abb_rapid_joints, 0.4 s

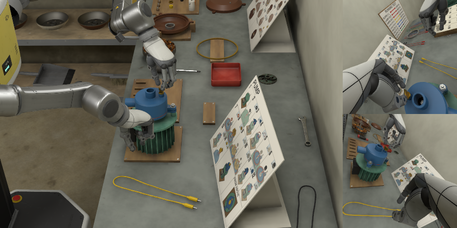R joints 94 90 -105 123 94 -30 4, 582 -327 225, 0 0 -100, 71 70 0, 9, tips 16 32 134, 17 69 136, 7 47 81, -11 44 71. L joints 96 44 -92 113 62 -49 62, 630 -46 247, 0 0 -100, -74 67 0, 15, tips 16 -36 133, 26 -67 135, 7 -67 134, -11 -44 71. Torso joints 723. Base. Camera 798 -1569 1246, -7 80 -59, 100 6 -4
T_ROB_R: MoveAbsJ [94.2,90.4,-105.0,123.3,93.9,-30.0,4.2], vmax, fine, tool0;
T_ROB_R: g_MoveTo 9.3;
T_ROB_R: Set_thumb [15.6,32.5,134.5];
T_ROB_R: Set_index [16.5,68.7,135.6];
T_ROB_R: Set_middle [7.1,47.4,80.6];
T_ROB_R: Set_ring [-11.0,43.7,71.0];
T_ROB_L: MoveAbsJ [95.6,43.6,-91.8,112.6,62.0,-48.6,61.6], vmax, fine, tool0;
T_ROB_L: g_MoveTo 14.5;
T_ROB_L: Set_thumb [16.2,-36.0,133.4];
T_ROB_L: Set_index [25.7,-66.8,135.4];
T_ROB_L: Set_middle [6.7,-66.7,134.4];
T_ROB_L: Set_ring [-10.7,-43.6,70.8];
Set_torso [723.1];
Set_base [0.0,0.0,0.0];

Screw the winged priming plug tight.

T_ROB_R: g_MoveTo 9.2;
T_ROB_R: Set_thumb [15.4,32.7,134.4];
T_ROB_R: Set_index [16.4,68.6,135.6];
T_ROB_R: Set_middle [7.1,47.4,80.7];
T_ROB_R: Set_ring [-11.0,43.9,70.5];
T_ROB_L: MoveAbsJ [96.9,34.8,-90.5,113.1,57.1,-80.0,106.8], vmax, fine, tool0;
T_ROB_L: g_MoveTo 10.7;
T_ROB_L: Set_thumb [16.1,-40.3,132.6];
T_ROB_L: Set_index [24.9,-64.1,134.1];
T_ROB_L: Set_middle [6.8,-64.9,133.8];
T_ROB_L: Set_ring [-10.7,-43.6,70.3];
Set_base [0.1,0.1,0.0];
